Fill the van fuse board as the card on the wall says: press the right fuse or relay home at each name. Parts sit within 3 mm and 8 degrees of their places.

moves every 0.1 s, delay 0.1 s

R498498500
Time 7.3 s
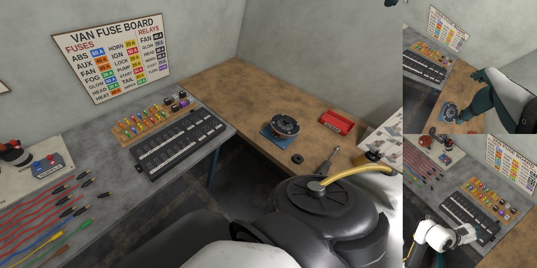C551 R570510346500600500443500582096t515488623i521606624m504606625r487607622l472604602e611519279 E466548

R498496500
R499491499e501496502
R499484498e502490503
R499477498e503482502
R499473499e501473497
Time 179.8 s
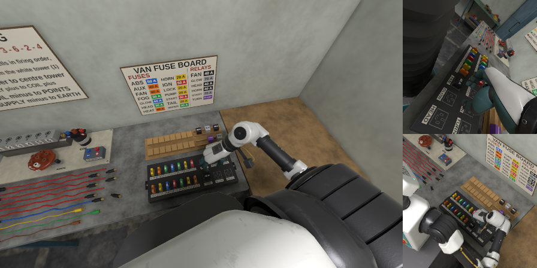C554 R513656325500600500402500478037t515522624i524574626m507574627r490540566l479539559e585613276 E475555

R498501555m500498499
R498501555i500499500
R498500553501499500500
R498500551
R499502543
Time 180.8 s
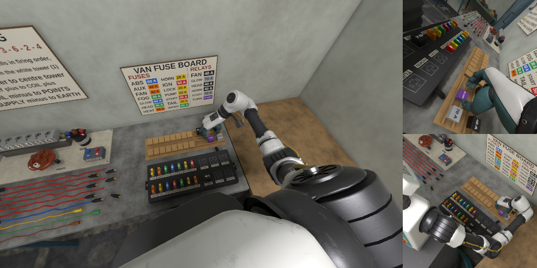C554 R512661364500600500403500477035t515522624i524572626m507572626r490540566l479539559e563613301 E475555

hold
hold
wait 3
R500498498
hold
hold
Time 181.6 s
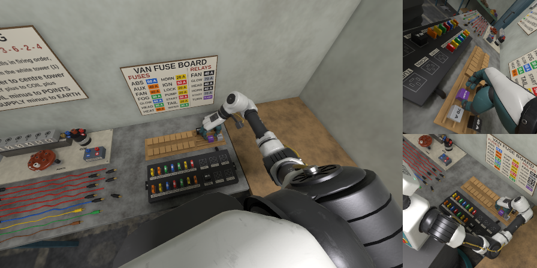C554 R512661363500600501403500477035t515522624i524572626m507572626r490540566l479539559e564613301 E475555

hold
R499503499
R499509499
R499510499499500500500
R500508499
hold
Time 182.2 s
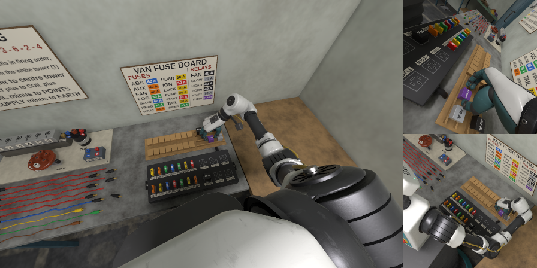C554 R512665363500600500403500477035t515522624i524572626m507572626r490540566l479539559e562614301 E475555

R499500499
hold
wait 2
Rt500504501i500494500m500494500
hold
Rt500504500i500494500m500494500
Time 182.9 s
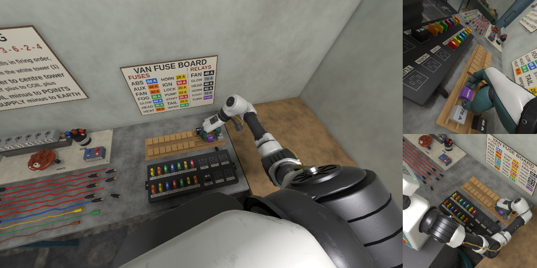C554 R512666363500600500403500477027t515525625i524567626m507567626r490540566l479539559e562614301 E475555

Rt500506500i500494500m500494500
Rt500503499i500498499m500499499
Rt501510497i499496498m499497498r500500499l500500499
Rt501517495i499493498m499494497r500500497l501500498
Rt502520494i499491497m499491496l501500497
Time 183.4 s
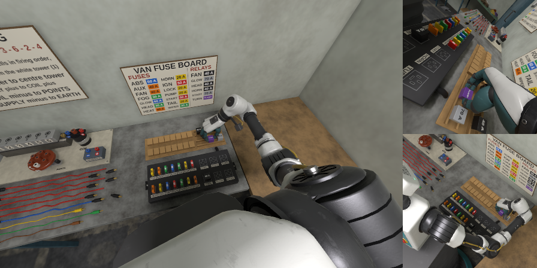C554 R512666363500600500403500477024t515527624i524565625m506566625r490540565l479539558e562614301 E475555

R499494499i499490497r500500497
R499485499r500500497l501500497
R501473496m500491497r500500497
R505463490r500500497l500501498
R512466478r500501497l500500498
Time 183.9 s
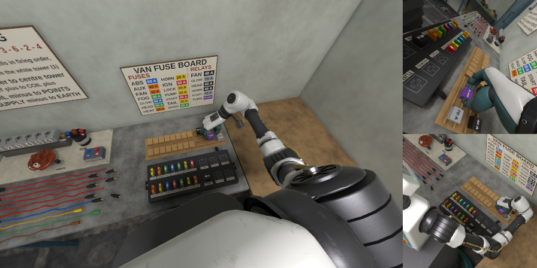C555 R513656362500600500403500477023t515527624i524565625m506565625r490540560l479539554e566613300 E475555

R519479462
R524491452r500501498l500501498
R526497449500499500500
R521502457500499501500
R515510468500499501500r499501499l500501499
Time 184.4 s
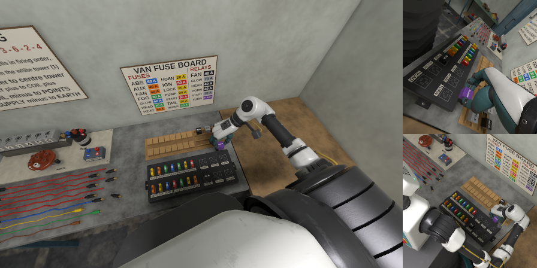C554 R523651342500600501403500476023t515527624i524565625m506565625r490541557l479540552e585608289 E475555

R508515481
R503514492
R499509499
hold
hold
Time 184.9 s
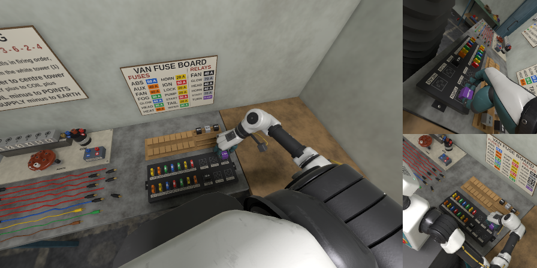C554 R527658336499600501403499476023t515527624i524565625m506565625r490542557l478541551e592606281 E475555

hold
hold
hold
R499499500
R499499501
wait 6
R499501499500501500500
R499502499500502500500
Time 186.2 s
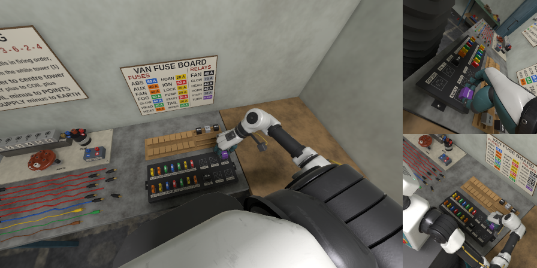C554 R527658336499600501403499476023t515527624i524565625m506565625r490542557l478541551e592606281 E475555

R499503499
R499503500500501500500
R499504500
R499504500
R499504500
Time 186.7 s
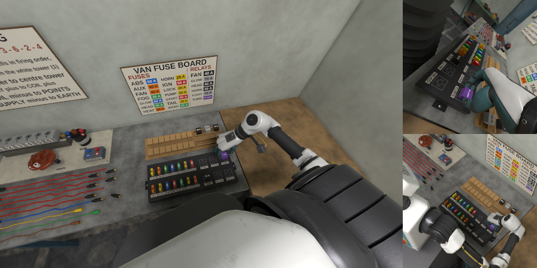C554 R526660336499600500402499478023t515527624i524565625m506565625r490542557l478541551e592607280 E475555

R499504500
hold
hold
hold
R500505500
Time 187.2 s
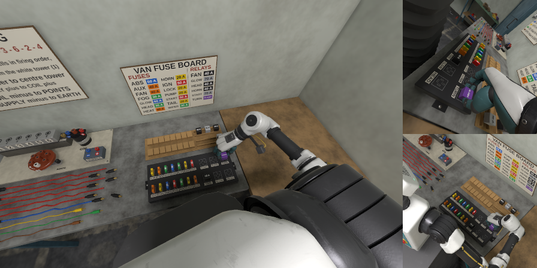C554 R526661336499600501403499478023t515527624i524565625m506565625r490542557l478541551e591607281 E475555

R501508500
hold
hold
R500502500t501514497i499493498m500494498r500501499l500501500
R499499500t500505499i499497499m500498499l500501500
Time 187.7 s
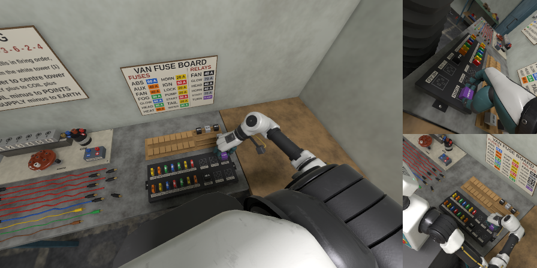C554 R527661336498600501403499478023t515527624i524565625m506565625r490542557l478541551e591607281 E475555

Rt500499500i500501500m500501500r500499500l500499500
Rt500497500i500503500m500503500r500499501l500499500
Rt500496500i500504500m500504500
R499498500
R498490500t500499500i500503500m500503500r500500502l501500501
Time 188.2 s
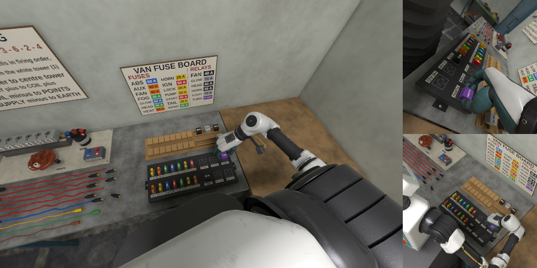C554 R526661336499600500402499478031t515523624i524569625m507569625r490542557l478541551e591607280 E475555

R500483500l501499503
R509484502500500499500r500499506
R517491504r500499504l501499506
R516498504
R509503501r500500502
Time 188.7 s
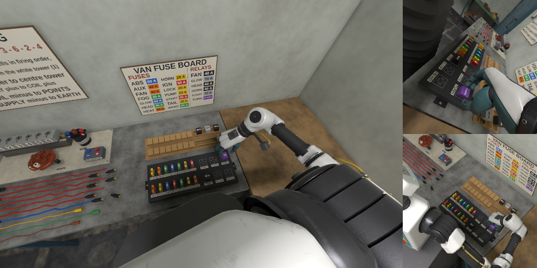C554 R531656337500600500402500478033t515523624i524571625m507571625r490541562l479539556e597601282 E475555

R503506500r500500502l500500502
R500507500r500500502
R500508501r500500502
R501511501i500502501m500501501
R502514501500500498500m500502501
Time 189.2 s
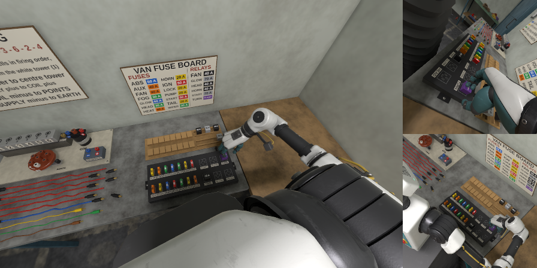C554 R533658338498600500403498478031t515523624i524569624m506569624r490541565l478539559e596602282 E475555

R503517502i500504502m500503502
Ri500505502m500504502
Rm500504502
Ri500505502
hold
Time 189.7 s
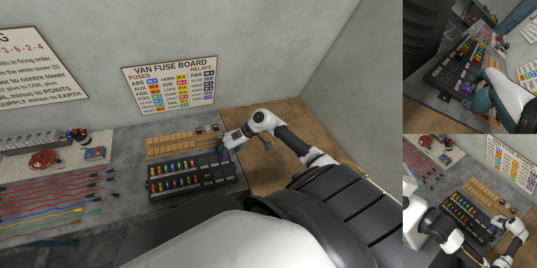C554 R533659339497600499403497477032t515523624i524570625m506570624r490541566l479539559e595603283 E475555

R502513501m499505502
R500505502i499505502
R497492505i499506502m500505502
R492487517m500504502
R486490535i500500499m500499500
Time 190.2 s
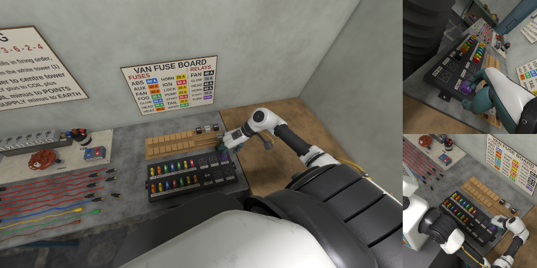C554 R532658339499600500403499478037t515523624i523575627m506575626r490541566l479539559e594603284 E475555

R483497546i501497499m500497499
R482500550500499500500i501497499
R484503544
R487506536
R492508523i500499500
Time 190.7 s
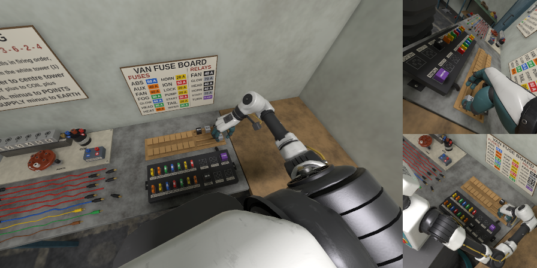C554 R525658361499600499403499477034t515523624i524572625m506572626r490541566l479539559e573609300 E475555

R496509510
R499507501
R500503498
hold
hold
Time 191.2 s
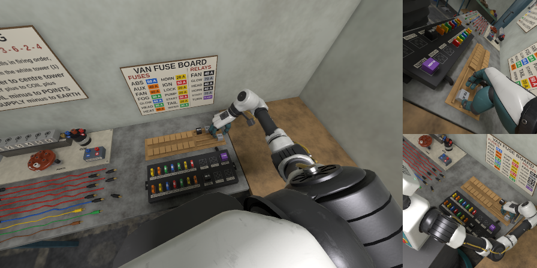C554 R524662366500600500403500477034t515523624i524571625m506572626r490541566l479539559e569610302 E475555

hold
R500504500
R501508500
R500509499
R500507499
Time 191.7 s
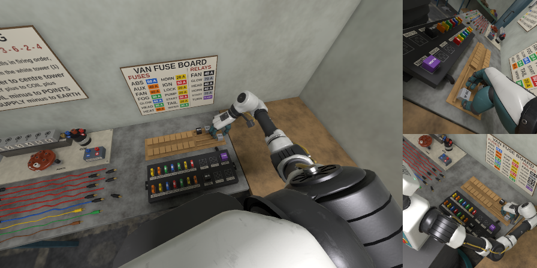C554 R524665366500600500403500477034t515523624i524571625m506572626r490541566l479539559e568610302 E475555

R500504499501500499500
hold
hold
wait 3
R499498498
hold
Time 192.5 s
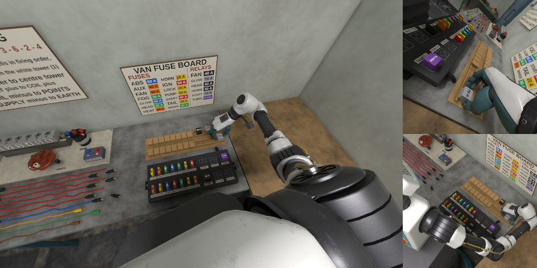C554 R524666366500600500403501477034t515523624i524571625m506572626r490541566l479539559e568611302 E475555

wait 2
Rt500504500i500495500m500494500
hold
Rt500504500i500494500m500494500
Rt500504500i500494500m500494500
Rt500502500i500498500m500498499
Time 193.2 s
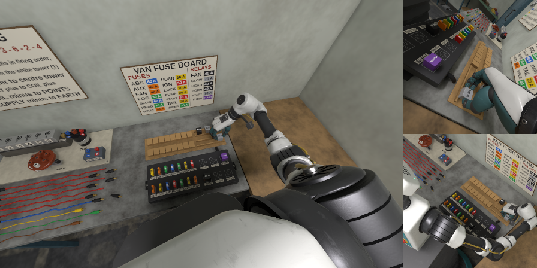C554 R524666366500600500403501477026t515525624i524566626m506566626r490541566l479539559e568611302 E475555

Rt501510498i499496499m500496498r500500499l500500499
R500499499t502518495i499494497m500493496r500500497l501500497
Rt502519494i499492497m500492496
R500494499t502520494i499490497m500490496r500500497l501501497
R499485499t501518495r500500497
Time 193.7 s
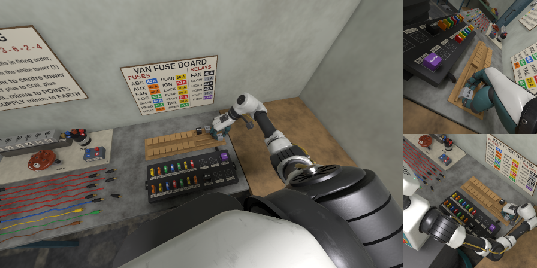C554 R524666366500600500403501477023t515527624i524565625m506565625r490541563l479539557e569610302 E475555

R497473496m499490497l500500498
R494463491r500500497l500500498
R488465479
R479478465t502519494r500501497l500501498
R473491454
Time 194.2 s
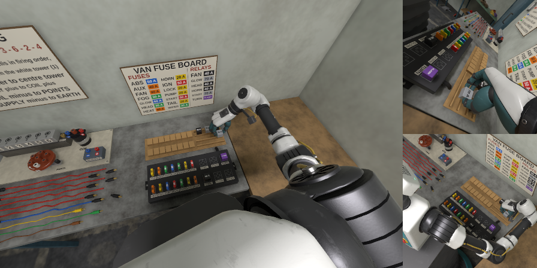C555 R521652360501600501403501477023t515527624i524565625m506565625r490541559l479540553e574610297 E475555

R470496450500499501500
R470498451r500501499l500501498
R471499452
R476503460
R483511471t502519495r499501499
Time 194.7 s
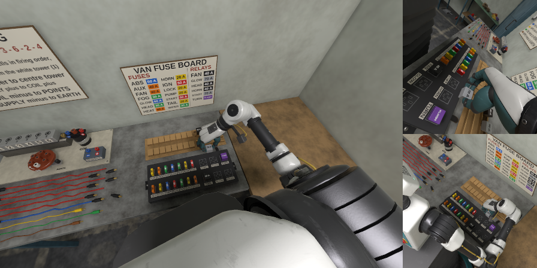C554 R506651336500600501403500476023t515527624i524565625m506565625r490542557l478542551e574618283 E475555

R489515483500499501500
R495514493
R498509499
hold
hold
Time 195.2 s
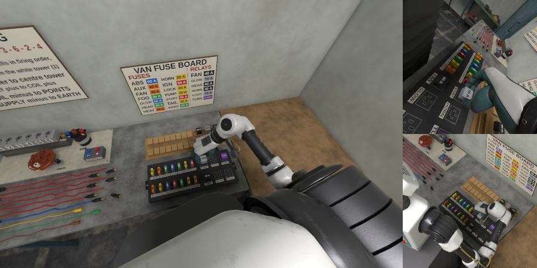C554 R503658330499600501403499476023t515527624i524565625m506565625r489543556l478542551e572621279 E475555

hold
R499501500499501499500
R499502500499502499500
R498503500
R499503500
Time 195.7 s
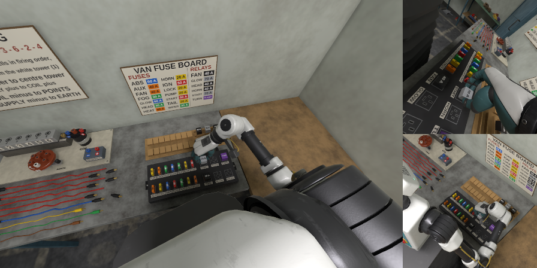C554 R502659330500600500403500477023t515527624i524565625m506565625r489543556l478542551e571621278 E475555

R499504500
R499504500
R499504499
R499504499
hold
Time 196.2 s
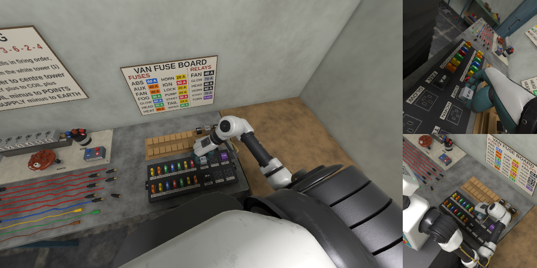C554 R502661330500600501403500477023t515527624i524565625m506565625r489543556l478542551e570621278 E475555

R500503500
hold
hold
R500505500
R500508500
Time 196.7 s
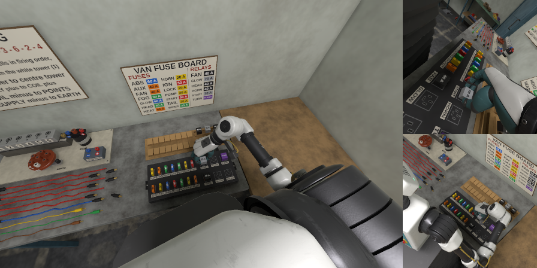C554 R502661331500600501403500477023t515527624i524565625m506565625r489543556l478542551e570621278 E475555

hold
hold
R500502499t501515496i498493498m500493498
R500499499t500505499i499498499m500498499
Rt500499500i500501500m500501500
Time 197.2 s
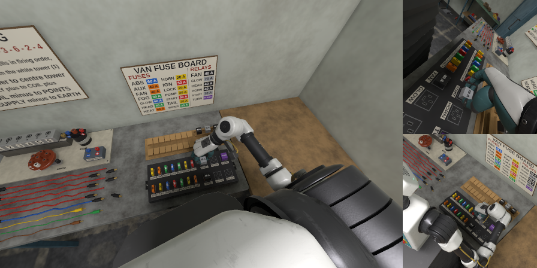C554 R502661331500600501403500477024t515527624i524565625m506565626r489543556l478542551e571621278 E475555

Rt500497500i501503500m500503500
Rt500495500i501504500m500504500
R499498499
R498489500t500498500i500503500m500503500r500499502l500499501
R500482501r500500504l500499503
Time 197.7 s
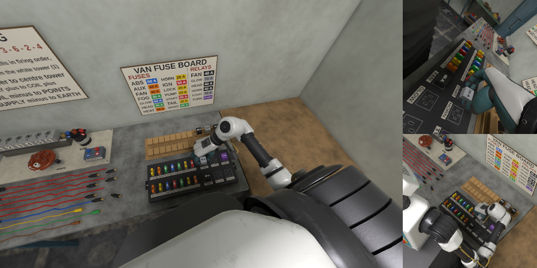C554 R502660330500600500403500477033t515522624i525570625m506570625r489542556l478542551e571621278 E475555

R509484502i499501500r500499504l501498506
R518491503r500498506l500499504
R516498503499501500500l500500502
R509503502r500499504l500500502
R503506501
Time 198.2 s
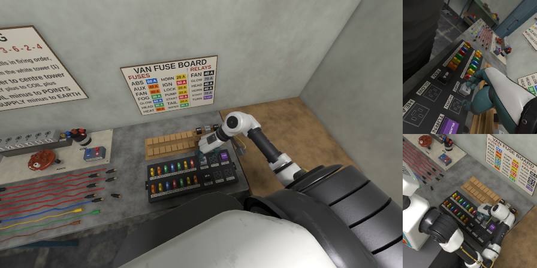C554 R508657332500600500402500478035t515522624i524571625m506571626r490540564l478540556e577617280 E475555

R500507500r500500502
R500508500l501500502
R501511500
R502514501i500502501m500502501
R503517501m500504501l501499501
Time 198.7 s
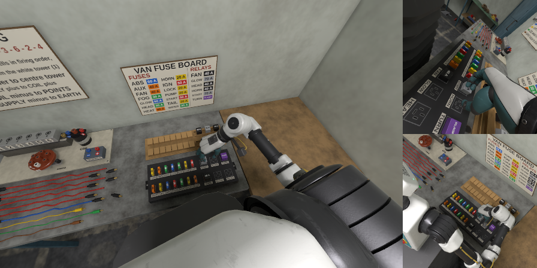C554 R509659332498600500403498478032t515522624i524569624m506568624r490540566l478540559e577617280 E475555

Ri500504502
Rm500504502
Ri500503502
Ri500504502m501504502
R502513501501500496500
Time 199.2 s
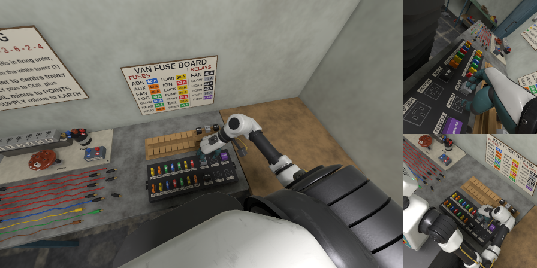C554 R509659333497600499403497478034t515522624i524570625m506571625r490540566l479539560e577617280 E475555

hold
Rm500504502
R501506501
R499493502
R495487513i500504501m500504502
R489488529i500500499m500501500
R486495542i500498499m500498499
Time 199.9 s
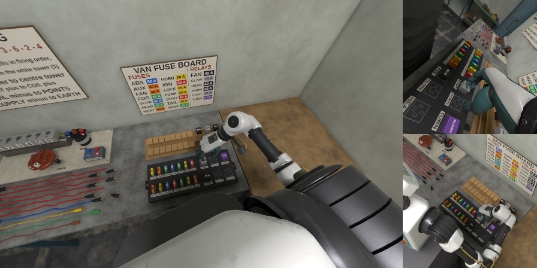C554 R508656336500600500403499478038t515522624i524574627m506575627r490540566l479539560e574617284 E475555

R485499547i500497499m500497498
R485500550
R486501550
R487501548
R488500544
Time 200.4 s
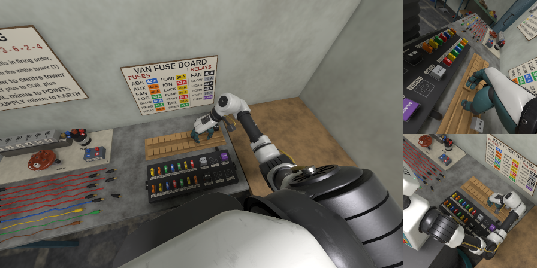C554 R501657361500600499403500478035t515522624i524571625m506572625r490540566l479539560e556614303 E475555

R489502537
R492506528
R495509517
R498508506
R499506500
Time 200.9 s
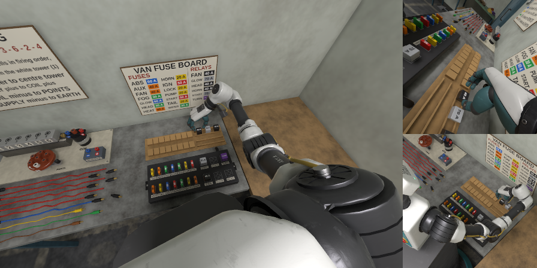C555 R497660376500600499403500478035t515522624i524571625m506572625r490540566l479539560e546608313 E475555

hold
hold
hold
R499503499
R499508499
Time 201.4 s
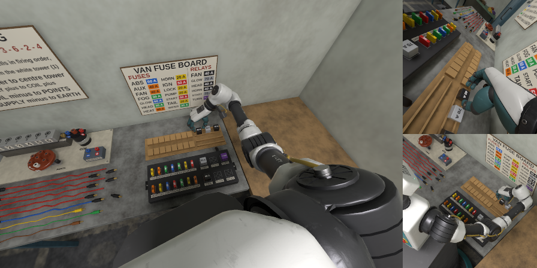C554 R497662376500600500403500478035t515522624i524571625m506572625r490540566l479539560e546608313 E475555

R500509499
R500507499
hold
R499500499
hold
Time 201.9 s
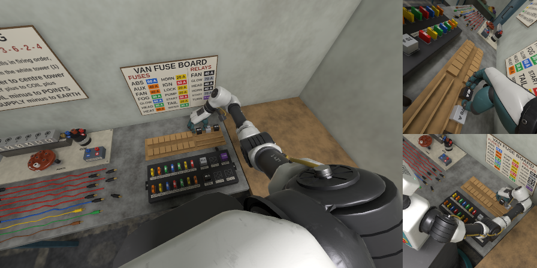C555 R497666376500600500403500478035t515522624i524571625m506572625r490540566l479539560e545608313 E475555

hold
R500498498
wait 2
Rt500505500i500495500m500496500
hold
Ri500495500m500496500
Rt500504500i500495500m500496500
Rt500499500i499500500m500496500
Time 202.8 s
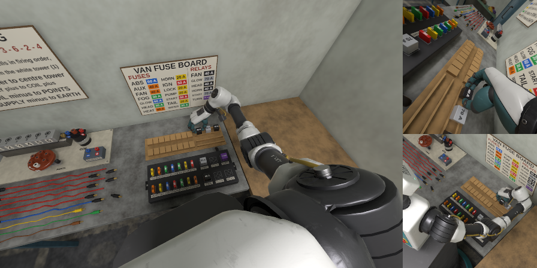C555 R497666376500600500403500478026t515526624i524567625m506568625r490540566l479539560e545608313 E475555

Rt500501500i500499500m500501500
Rt501509498i499496499m500498499r500500499l500500499
Rt502516496i499492498m500495498r500500497l500500498
Rt502520494i499490497m499491497l501500497
Rt502518495r500500497
